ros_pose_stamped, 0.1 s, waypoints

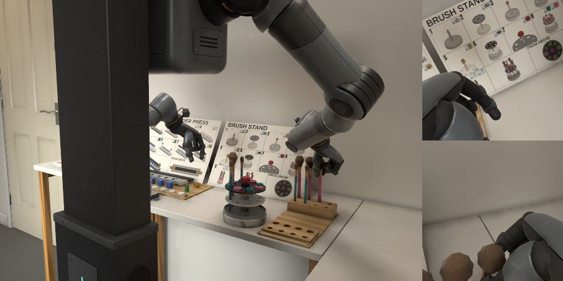R 616 -180 945, 22 34 -91, 76 -65 -6, 0, tips 16 34 124, 24 58 125, 6 44 73, -13 40 65. L 417 209 975, 0 -26 -97, -99 -10 2, 20, tips 17 -21 123, 26 -71 124, 6 -44 75, -13 -40 67. Base. Camera -528 -605 1250, 77 61 -17, 62 -78 1
right_pose: {position: {x: 0.6158, y: -0.1801, z: 0.9451}, orientation: {x: -0.891, y: -0.403, z: -0.176, w: 0.113}}
right_gripper: {position: 0.0001}
right_thumb: {thumb_x: 0.0161, thumb_y: 0.0341, thumb_z: 0.1235}
right_index: {index_x: 0.0244, index_y: 0.0576, index_z: 0.1249}
right_middle: {middle_x: 0.0056, middle_y: 0.0439, middle_z: 0.0726}
right_ring: {ring_x: -0.0132, ring_y: 0.0404, ring_z: 0.0649}
left_pose: {position: {x: 0.4172, y: 0.2092, z: 0.9753}, orientation: {x: 0.736, y: -0.664, z: 0.088, w: 0.096}}
left_gripper: {position: 0.0202}
left_thumb: {thumb_x: 0.0172, thumb_y: -0.0208, thumb_z: 0.1233}
left_index: {index_x: 0.0257, index_y: -0.0710, index_z: 0.1244}
left_middle: {middle_x: 0.0056, middle_y: -0.0440, middle_z: 0.0748}
left_ring: {ring_x: -0.0131, ring_y: -0.0402, ring_z: 0.0668}
base: {forward: 0.0000, left: 0.0000, turn_left: 0.000}

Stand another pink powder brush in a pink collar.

right_pose: {position: {x: 0.6157, y: -0.1799, z: 0.9452}, orientation: {x: -0.891, y: -0.403, z: -0.176, w: 0.113}}
right_gripper: {position: 0.0000}
right_thumb: {thumb_x: 0.0174, thumb_y: 0.0435, thumb_z: 0.1218}
right_index: {index_x: 0.0234, index_y: 0.0487, index_z: 0.1224}
right_middle: {middle_x: 0.0056, middle_y: 0.0439, middle_z: 0.0696}
right_ring: {ring_x: -0.0132, ring_y: 0.0404, ring_z: 0.0619}
left_pose: {position: {x: 0.4174, y: 0.2094, z: 0.9755}, orientation: {x: 0.736, y: -0.665, z: 0.091, w: 0.092}}
left_gripper: {position: 0.0195}
left_thumb: {thumb_x: 0.0171, thumb_y: -0.0201, thumb_z: 0.1231}
left_index: {index_x: 0.0255, index_y: -0.0704, index_z: 0.1243}
left_middle: {middle_x: 0.0056, middle_y: -0.0440, middle_z: 0.0740}
left_ring: {ring_x: -0.0131, ring_y: -0.0402, ring_z: 0.0669}
